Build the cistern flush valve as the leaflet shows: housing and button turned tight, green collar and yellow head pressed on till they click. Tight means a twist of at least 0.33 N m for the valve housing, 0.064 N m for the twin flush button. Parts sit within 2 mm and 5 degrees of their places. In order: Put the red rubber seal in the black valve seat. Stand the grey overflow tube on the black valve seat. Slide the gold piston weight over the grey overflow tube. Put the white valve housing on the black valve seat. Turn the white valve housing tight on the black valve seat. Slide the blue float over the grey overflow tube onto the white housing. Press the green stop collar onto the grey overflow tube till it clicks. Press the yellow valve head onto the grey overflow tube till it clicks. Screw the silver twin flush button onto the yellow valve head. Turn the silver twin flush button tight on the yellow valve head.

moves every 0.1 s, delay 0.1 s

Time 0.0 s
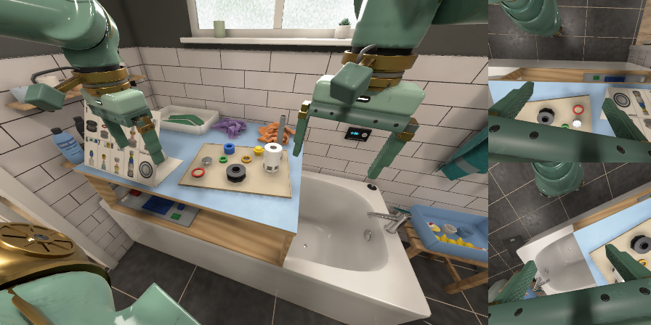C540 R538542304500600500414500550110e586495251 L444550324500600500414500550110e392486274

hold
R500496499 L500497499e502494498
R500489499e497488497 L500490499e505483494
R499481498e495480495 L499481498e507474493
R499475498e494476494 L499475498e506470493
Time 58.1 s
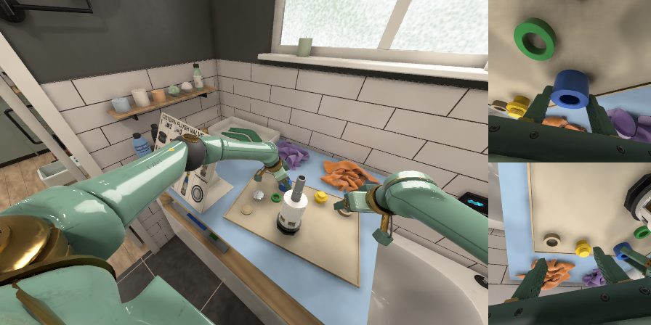C540 R584607328505587550400501508074e615564236 L549631377549587510480500598054e465557334

L500481499
L500466497
L499456494
L499449492
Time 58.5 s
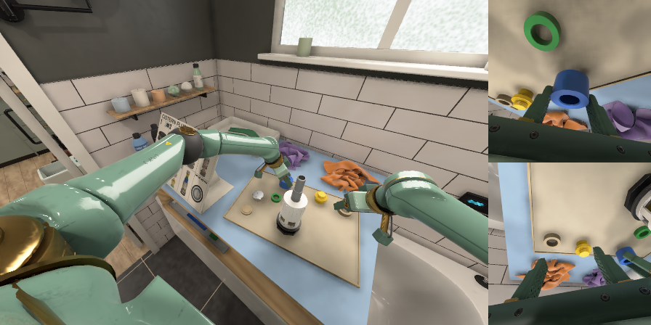C540 R584607328505587550400501508074e615564236 L549624376549587510480500598054e463551335

L499447490e487466504
L499446488e488464502
L498447487e488466500
L497448485e490468499
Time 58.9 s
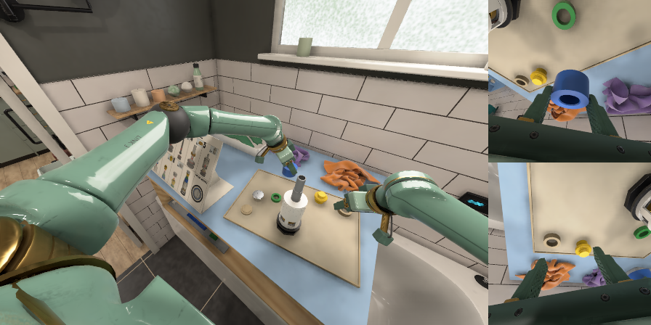C540 R584607328505587550400501508074e615564236 L548602373549586510480500598054e457537337

L497449483e489469497
L497451479e489469495
L497452473
L496459465
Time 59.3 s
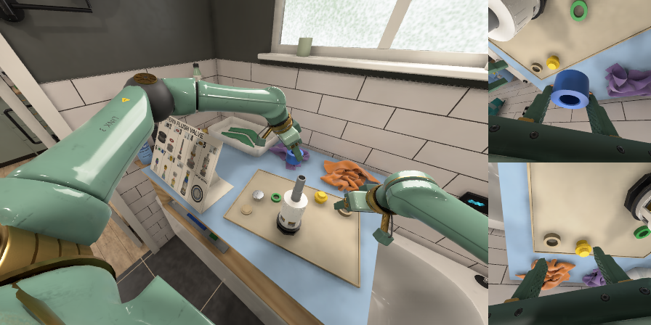C540 R584606328505587550400501508074e615564236 L547581366549586510480500598054e452523336

L495465460
L494473454500501501500
L493482451
L493490451499501500500e491480491
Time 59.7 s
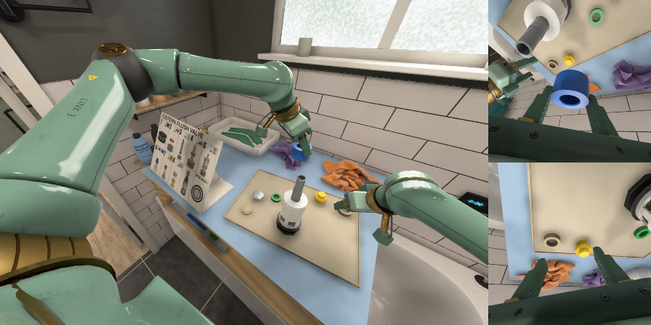C540 R584606328505587550400501508074e615564236 L545566350549587511479500598054e446512333

L494498458
L496505471
L498510483
L500508493
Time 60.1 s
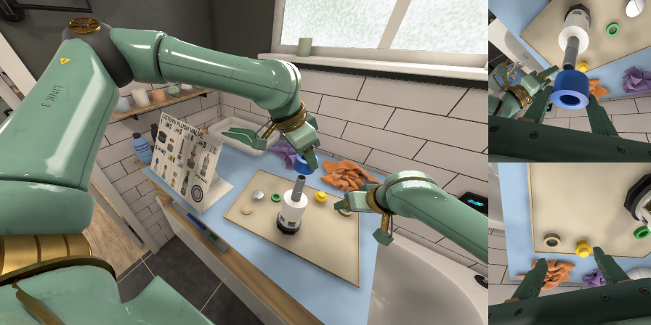C540 R584606328505587550400501508074e615564237 L542565334549586510480500598054e443506330

L500503497
hold
hold
L498503500
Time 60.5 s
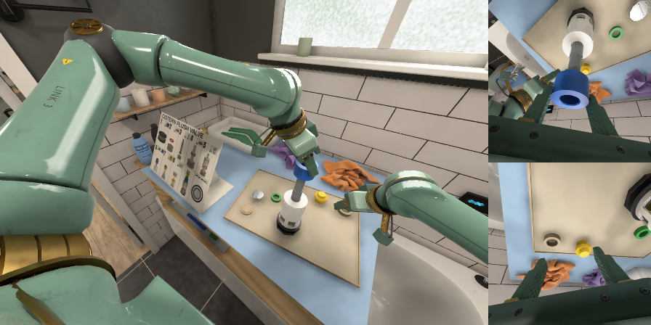C540 R584606328505587550400501508074e615564236 L542567332549587510480500598054e444506330

L497508500
L498512499
L499514499
L500521499
